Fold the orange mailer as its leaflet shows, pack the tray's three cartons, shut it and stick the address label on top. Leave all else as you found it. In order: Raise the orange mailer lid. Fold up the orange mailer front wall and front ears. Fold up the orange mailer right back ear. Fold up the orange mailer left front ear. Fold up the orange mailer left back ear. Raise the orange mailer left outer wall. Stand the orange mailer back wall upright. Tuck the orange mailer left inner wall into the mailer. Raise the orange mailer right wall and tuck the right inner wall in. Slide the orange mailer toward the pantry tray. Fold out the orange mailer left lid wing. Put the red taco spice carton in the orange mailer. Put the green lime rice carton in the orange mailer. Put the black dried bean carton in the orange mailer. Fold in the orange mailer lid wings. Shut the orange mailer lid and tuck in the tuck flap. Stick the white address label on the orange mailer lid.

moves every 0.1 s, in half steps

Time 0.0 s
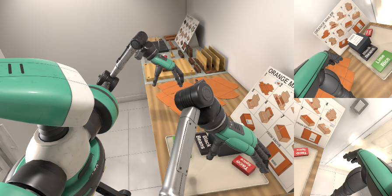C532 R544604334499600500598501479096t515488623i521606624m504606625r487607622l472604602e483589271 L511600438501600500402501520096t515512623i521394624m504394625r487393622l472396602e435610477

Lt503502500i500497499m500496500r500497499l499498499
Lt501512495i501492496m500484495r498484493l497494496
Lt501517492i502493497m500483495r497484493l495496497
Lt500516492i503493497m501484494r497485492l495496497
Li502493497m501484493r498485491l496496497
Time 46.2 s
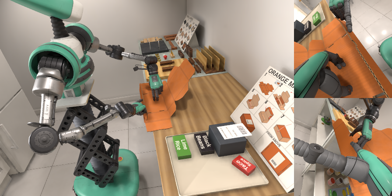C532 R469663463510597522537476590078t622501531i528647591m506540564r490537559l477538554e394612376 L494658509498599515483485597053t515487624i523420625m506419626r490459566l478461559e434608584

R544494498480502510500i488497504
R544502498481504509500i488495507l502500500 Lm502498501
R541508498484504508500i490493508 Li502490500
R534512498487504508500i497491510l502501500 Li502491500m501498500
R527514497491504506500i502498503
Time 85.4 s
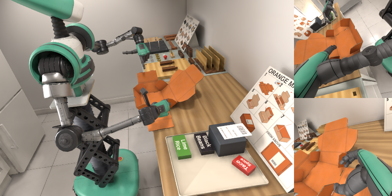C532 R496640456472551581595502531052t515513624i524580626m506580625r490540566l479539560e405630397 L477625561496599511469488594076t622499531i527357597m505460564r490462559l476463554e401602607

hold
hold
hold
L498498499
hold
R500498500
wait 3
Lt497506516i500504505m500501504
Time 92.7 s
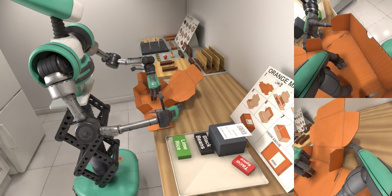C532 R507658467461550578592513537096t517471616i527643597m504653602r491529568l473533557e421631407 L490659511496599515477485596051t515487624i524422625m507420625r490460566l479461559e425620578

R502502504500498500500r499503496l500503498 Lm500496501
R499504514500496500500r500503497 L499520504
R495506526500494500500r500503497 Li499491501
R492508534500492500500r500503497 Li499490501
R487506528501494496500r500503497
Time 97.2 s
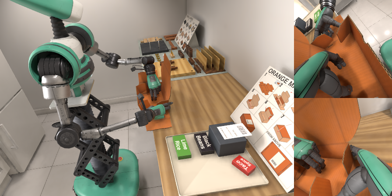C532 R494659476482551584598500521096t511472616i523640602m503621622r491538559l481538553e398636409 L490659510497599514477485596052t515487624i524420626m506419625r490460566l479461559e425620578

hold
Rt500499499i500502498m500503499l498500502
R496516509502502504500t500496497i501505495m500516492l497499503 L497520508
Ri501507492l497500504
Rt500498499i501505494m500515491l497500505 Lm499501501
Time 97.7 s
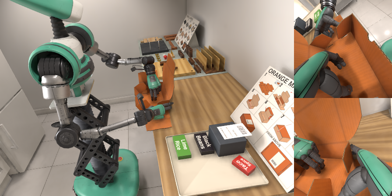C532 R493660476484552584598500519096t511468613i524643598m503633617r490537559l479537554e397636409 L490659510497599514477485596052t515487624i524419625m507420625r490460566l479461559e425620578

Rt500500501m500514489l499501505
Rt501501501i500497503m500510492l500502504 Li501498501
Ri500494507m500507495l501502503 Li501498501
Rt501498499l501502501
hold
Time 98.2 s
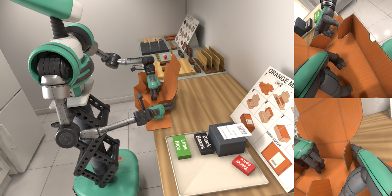C532 R493659476484552584598500519096t509469613i523643598m503647607r490538559l480538555e397636409 L490659510497599514477485596052t515487625i523420625m506420626r490460566l479461559e425620578

hold
R498514506505494504500t501499499i501495506m500503498l500499498 L497522508
R498512503503490502500t501498498i502495506l500499497 Li502498501
R497510500502486501500i503495506m500504497l501499496 Lm500499500
R494506498501484498500i505493507m500503498
R492504497501482498500t500500501i506493507m500502498l501500500
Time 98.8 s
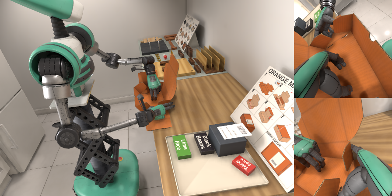C532 R493660475481552583597499523096t510467611i522643598m503651604r490537558l480537552e398636408 L491659510497599514477486596052t515487625i524420626m506421626r490460566l479461559e425620578

R492502497501480498500t500501501i508494507l500501503
R494504501t500501501i509494506l499501505 Lm501499500
R498504503500492500500l499501505
Ri505494506l498501505
Ri502495505l499501505
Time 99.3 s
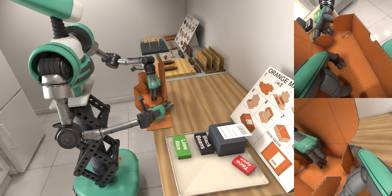C532 R492659474476553582595497531096t510468613i527639603m503653602r490537560l479538555e400635407 L491659510497599514477486596052t515487625i524420626m507420625r490460566l479461559e425620578

R503500502500500500500i499495505l499501503 L503500502500500500500i500497500
Ri496497503l500500501
Ri494500499l502499497 L502502501
R499502502i492505494l503499495 Li500501500
Ri494508490l503500495
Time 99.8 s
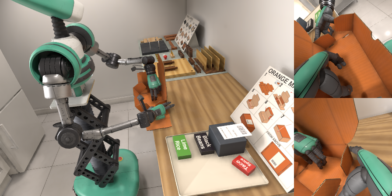C532 R492659474476553582595496530096t510468613i522636605m503653602r490537559l479538556e400635407 L491659511497599513477486596053t515487625i524418626m507419625r490460566l479461559e425620579

Ri498509490l502500495 Li499501500m499500500
Ri504508490l501500496 Li499501500
Ri511507491l499500499
Ri513504495l498500503
Ri512500500l498500505 Li500501500
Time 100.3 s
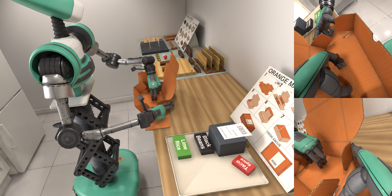C532 R492659474476553581595497530096t510468613i525646594m503653602r490537558l479538551e400635407 L491659511497599514477486596052t515487625i524420626m506419625r490460566l479461559e425620578

Ri509495506l498500506
R493504500501496496500i503494508l499500506 L496510502503500502500
R486510499503492492500i496494507l500501505 L494520505508500503500i500499500
R483512500504492488500i488494507l503501502 L492522504m501500500
R483514503504496488500i488493507l503500497 Li500498500
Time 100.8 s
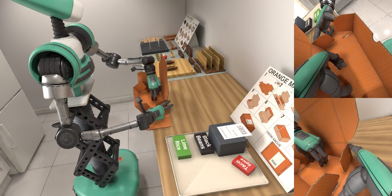C532 R491660473476552582594492532096t510468613i529642599m503653602r490538559l478538559e398635407 L491659510497599515477484596051t515487625i523422625m506420625r490460566l479461559e425620578

R486516509503504492500i488493506l502500494 Li500497501
R488516513504512498500i492495504l502502494 Li501496501m501498501
R490516517505514504500i498496504l502502494
R490514517506516505500i507497504l501502494 Li501495501
R490514520507516508500i512500501l501499496 L495522506
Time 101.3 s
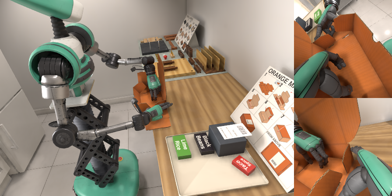C532 R490660475487553584596484524096t510468613i516637604m503653602r491537558l481540551e392636410 L490659510497599515476485596050t515487625i523422625m507421625r490460566l479461559e425620578

R490514520506514509500i512503498l499496500 Li501494501m500498501
R494510518505510514500i512505494l498496503 Lm500497501
R499506514504506518500i513506492l498498506
R503504512503502520500i512506491l498499507 Li502493501
R503506512503500517500i507506491
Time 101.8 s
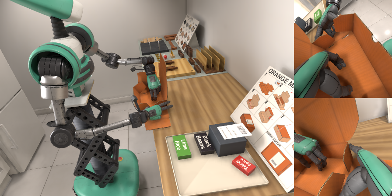C532 R490660476490552585599493516096t509468612i530642599m503653602r490537559l479536554e390636411 L490659510497599515476485596051t515487625i523422625m506421625r490460566l479461559e425620578

R503508512502500514500t502501501i499505493l500502505 Li502492502
R502510511503498512500t504502502i490503497l501504503 L495522506506502505500m500497502
R500512510505498511500t506502502i488499501l500506502 Li502492501
R500514510505498511500t507502503i488496505l500505501 Li503492501
Rt508502503i491493507l500505500 Li503492500
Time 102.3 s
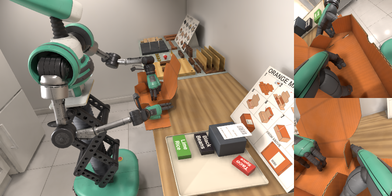C532 R490659477487553584599500515096t506469613i520643597m503653602r490538559l480540555e392636410 L490659511497599515477485596052t515487625i523421626m506419626r490460566l479461559e425620578

hold
Rt507496498i511499502l499496500 Li503491500m500498500
Rt508495497i512499502l498494499
Rt508495497i512497504l498494498
R496508505505498506500i511495505l498495500
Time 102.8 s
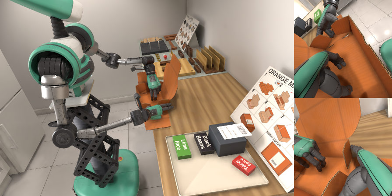C532 R491660477487552584599501515096t511466611i522641600m503653602r491537559l479537552e393636410 L490659511497599515477485596052t515487625i525419625m506420625r490460566l479461559e425620578

R494502495505494506500t504500501i511494506l500497502
R496496485505492506500t502503503i511493507l501500504
R503492475504492505500t499502502i499501499l500504502
R518492469501490506500i495503497l500506502
R528494471501490506500i490505494l500506502 Li501493501
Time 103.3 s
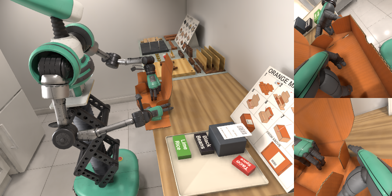C532 R491659472480551584598505521096t514469614i525640601m503653602r490537559l479538554e395635406 L490659511497599515477485596053t515487625i525419625m506419625r490460566l479461559e425620578

R523496482i497502497l500505502 Li500494501m500499501
Ri501501499l500501501
R503502500i503501499l500497499
Rl500494498
R502500501i501501499l499494498 L503500500500500500500i500494500
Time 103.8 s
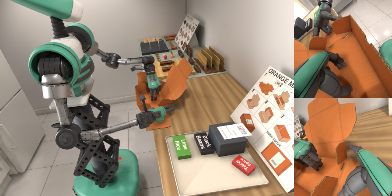C532 R493658470477550583597506523096t514469614i523641600m503653602r490537559l479539555e399635405 L490659511497599515477485596053t515487624i524419626m506419626r490460566l479461559e425620578

Rt500499499i502501498m501500500l500497499 Lm501499500
Ri503502497l501501500 L503502500
Rt501500500i503503496m501501500 Li500503500m500501500
Ri502505494 Li499504500m500501500
Li499506500
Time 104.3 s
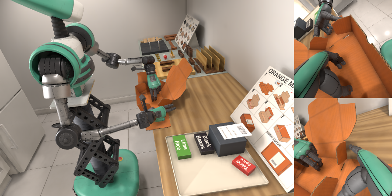C532 R493658470477550583597506523096t514469613i526641600m504654602r490537559l479537554e399635405 L491659511497599514477486596055t515487624i524415626m507419626r490460566l479461559e425620578

R504500498i501504494m501500500 L498508503503500502500
R507498498i501502497m500501498 L494518505506500502500i500505500
R518496496499498502500 L492524507508500503500
R532498496498492506500i501503496m500503496 Li500504500
R543500499497486510500 Li501504500
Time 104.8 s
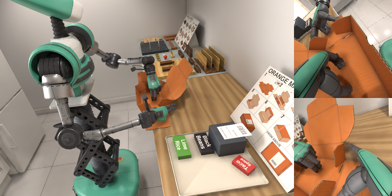C532 R496657469474550583596508525096t514469614i527643597m504652604r490537559l479537554e403634405 L490659510497599515477485596053t515487624i523418625m507420625r490460566l479461559e425620578

R544500505497484510500i500503496
R533502516497486508500i500501498 Li501504500m499499500
R514506532498486506500 Li501504500m499499500
R496506536497488500500
R484502525496494492500i500503497 Li501505501
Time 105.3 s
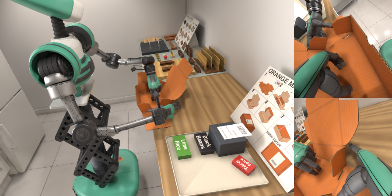C532 R502658472461549578592514536096t514469614i527644597m504655601r490537559l479537554e417633408 L490659510497599514477485596052t515487625i523419625m506420625r490460566l479461559e425620578

R476500512495500486500 Lm500499500
R473500503496502485500i500502497
R471498499497502483500i500498502
R472498497496502482500 Li502506501
R476500499495502484500i500495505
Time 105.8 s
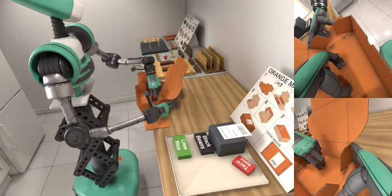C532 R495658474469557576593503536096t514469614i526645595m504655601r490537559l479537554e407634406 L490659510497599514476485596053t515487625i523419625m506419625r490460566l479461559e425620578

R482504501493504485500i501495506
R484506501493506485500i501494506 L493524510
R484508501493506485500
R486508502492506487500i501497503
R490506503493504490500i501501500
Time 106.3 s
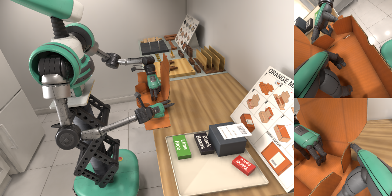C532 R491660474481565574595492532096t514469614i527640600m504655601r490537559l479537554e398634405 L491659510497599514476486596052t515487625i524420626m506419625r490460566l479461559e425620578

R493504502494504491500
R494504501495502494500i500503497
R496504502498502496500i500503497
Ri499503496
Ri500503495 Li500504500
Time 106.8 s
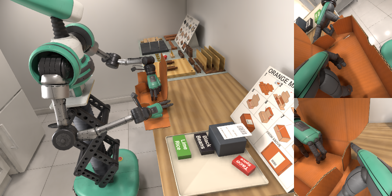C532 R490661474486568572595488529096t514469614i527646594m504655600r490537559l479537554e395634404 L491659510497599514476486596052t515487625i524420626m506419625r490460566l479461559e425620578

Ri500504494
Ri501504494
R499500504i502504494
R498502506500504497500i503504494
R497504510502508497500i504503494
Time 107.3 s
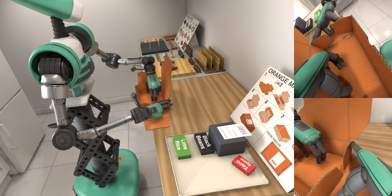C532 R490661474487568572595488529096t514469614i527650588m504655600r490537559l479537554e394634405 L490659510497599514476485596052t515487625i524420625m506419625r490460566l479461559e425620578

R495504514504512495500i504501498
R495504516504514495500i503495506
R495502516502516497500i501490514
R497500518503514500500i500490514
R497500518503514502500i498489513 Li501503501
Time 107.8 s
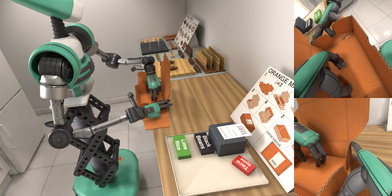C532 R489661477498566575597484517096t514469614i529648591m504655600r490537559l479537554e388636409 L490659510497599514477485596052t515487625i524421625m506420625r490460566l479461559e425620578

R498502516505510506500i496489512 Lm500500501
R499500512508502509500i496490510 Li501499501
R503498510510498510500t503503502i496493507 Li501497501
R505496506509496512500t504504503i499498502 Li501495501m501498501
R504494508511496513500t505504503i502504496 Li501494501m501497501
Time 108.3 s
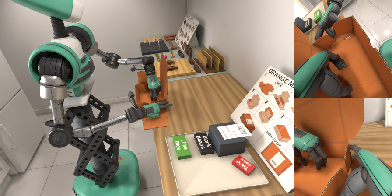C532 R489661479497560580599489512096t510467612i523638603m504655600r490537559l479537554e387636411 L490659510497599515477485596048t515487625i524426625m506422625r490460566l479461559e425620578

R502494507511496513500t507505504i506508490 Li501493501
R502498507511496513500t508505504i509510488 Li500492501
R504502505509498514500 Li500491501m500496502
R504504505508498513500t508501502i499497504l500501501 Li500490501
R501508506506498512500t508502502i493490512 Li500489501
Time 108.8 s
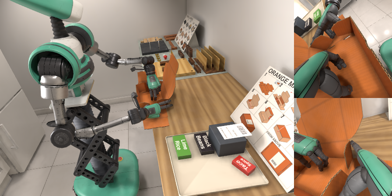C532 R489660479490554584599496514096t509469613i531649589m504655600r490537559l479537554e390636411 L490659511497599515477484596049t515487625i524425625m506421625r490460566l479461559e425620578

R501510506506500509500t509502502i490490513l500502502 Li501489501
R501510508506500509500t510502502i492488512l500502503 Li501488501m501496502
Rt510502502i496491509 Li501487500
Ri503501498l501501504 Li501486500
hold
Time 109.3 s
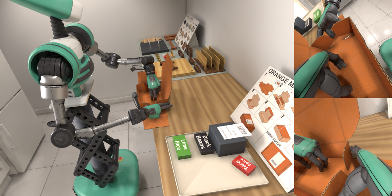C532 R489659479489552585599499514096t512468613i519638603m504655600r490538559l480539554e390636411 L490659511497599515477484596050t515487625i524423625m506420625r490460566l479461559e425620578

Li501486500
Li500486500
Li500485500
R501512508505498506500t506504504i504490510m500494506l498499500
Rt506505504i503488511m500489512l498499499
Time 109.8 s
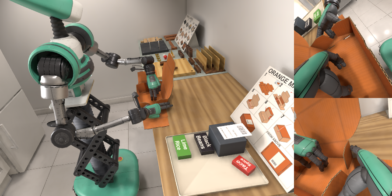C532 R489659479488553584599499514096t512469614i521640601m504654602r491538560l480538555e391636411 L490659511497599515477485596052t515487625i524420625m506419625r490460566l479461559e425620579

Rt507504503i504489510l498498499 Li500486500
hold
Rt506503502i503495504l500500501
Rt505505503i502496503l501501502
Ri502497503l501503503 Lm502496501
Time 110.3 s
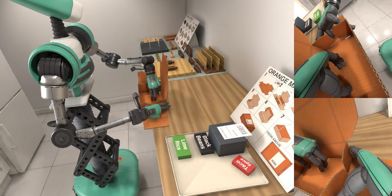C532 R489659479488552585599500514096t513470614i523635606m504643613r490537559l479537553e391636411 L490659511497599515477485596052t515487625i524419625m506420625r490460566l479461559e425620579

Li500488500
hold
Li500489500
hold
hold
R498516509 L498502503m500496501
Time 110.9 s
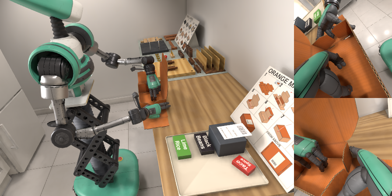C532 R489659479488552585599500514096t512470614i522636605m504643613r490538559l480538554e391636411 L490659511497599515477485596053t515487625i524418625m507419625r490460566l479461559e425620579

R498520509 L499476504
R498520509l499499501 L502440504i501493500m500498501
L503410510500500500500i500506500m499502499
R497520508l499499502 L498404526492500497500i500510500m499503499
Rl499500503 L494408545485500497500i500510500m499503499
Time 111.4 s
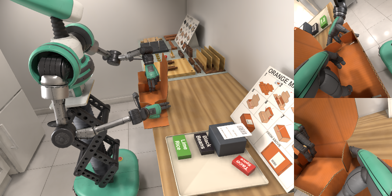C532 R489660479488552584599499514096t514470614i523636605m504643613r491537559l480537553e391637411 L489643513497599515477485596056t515487624i524414625m506418626r490460566l479461559e427616581

Rl499501504 L492416561480500497500
Rl500502505 L491424570476500495500
L489436579473496493500
L486450584470492493500
L486468584469486492500
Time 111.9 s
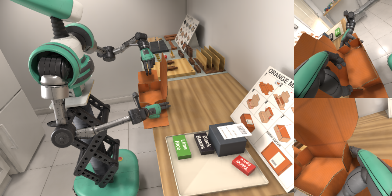C532 R489660479489553584599499514096t514470614i523636605m504643613r491538560l481538554e391636411 L485624532504600491474510596053t515487624i524420625m506419625r490460566l479461559e416612595

L488484581470484490500e410502535
L488494578473482490500e409506523
L487500575472482492500
L487506575470482490500
L489516579471482489500
